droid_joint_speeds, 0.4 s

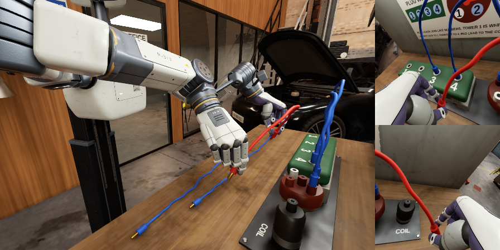R joints 100 45 -108 116 54 -89 131, 557 -208 995, 18 14 -97, 63 -77 0, 2, tips 15 34 125, 16 59 126, 7 45 63, -10 43 56, -22 42 51. L joints 54 13 -44 91 16 -96 72, 658 65 996, 11 -23 -97, -90 -44 0, 2, tips 18 -35 124, 16 -59 125, 7 -45 62, -10 -43 56, -22 -42 51. Torso joints 715. Base. Camera 582 -568 1202, -34 89 -30, 94 35 -3

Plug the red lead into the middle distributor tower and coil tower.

[-0.13, 0.15, 0.03, -0.08, -0.48, 0.50, 0.30, 1.00, 0.003, 0.018, -0.009, 0.003, -0.017, -0.012, 0.000, 0.000, 0.000, 0.000, 0.000, 0.000, 0.000, 0.000, 0.000, -0.07, -0.40, -0.07, -0.17, -0.45, 0.27, 0.73, 1.00, 0.000, 0.000, 0.000, 0.000, 0.000, 0.000, 0.000, 0.000, 0.000, 0.000, 0.000, 0.000, 0.000, 0.000, 0.000, 0.001, 0.000, 0.000, 0.000]
